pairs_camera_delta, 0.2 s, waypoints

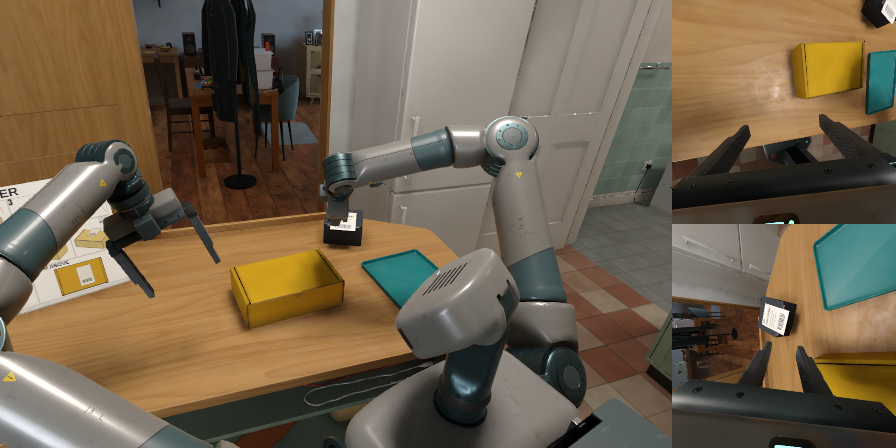R -1 -31 1166, -4 30 95, -1 95 -30, 45. L -304 97 864, 27 76 59, 86 -46 21, 128. Base. Camera 1631, 5 -87 -49

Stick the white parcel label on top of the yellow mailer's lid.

R: position x=+19 y=-3 z=+58 rotation rx=+11.4 ry=+5.0 rz=+3.3 grip=-6 | L: position x=+0 y=+0 z=+1 rotation rx=-0.3 ry=-0.3 rz=-0.2 | base forward=+0 left=+0 turn_left=+0.0
